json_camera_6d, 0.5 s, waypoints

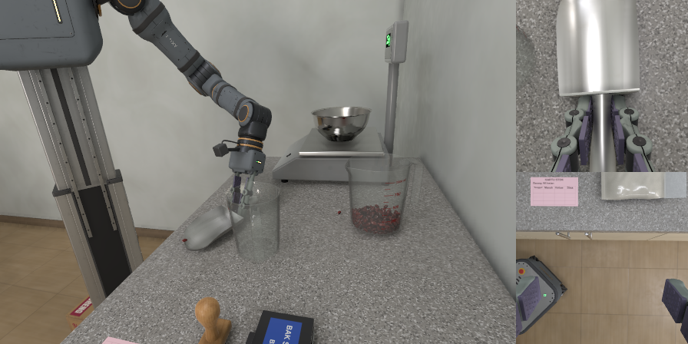R -444 37 192, 43 87 24, -29 38 -88, 106. L -48 92 702, -18 98 -7, -73 -8 68, 16. Camera 346, -9 -94 -34
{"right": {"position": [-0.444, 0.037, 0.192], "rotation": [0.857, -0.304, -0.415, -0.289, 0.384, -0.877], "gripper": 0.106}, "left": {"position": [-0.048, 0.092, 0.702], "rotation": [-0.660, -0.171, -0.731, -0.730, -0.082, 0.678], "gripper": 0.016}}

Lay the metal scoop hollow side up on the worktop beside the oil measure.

{"right": {"position": [-0.444, 0.037, 0.192], "rotation": [0.857, -0.305, -0.416, -0.289, 0.384, -0.877], "gripper": 0.106}, "left": {"position": [-0.046, 0.091, 0.701], "rotation": [-0.660, -0.169, -0.732, -0.731, -0.082, 0.678], "gripper": 0.042}}
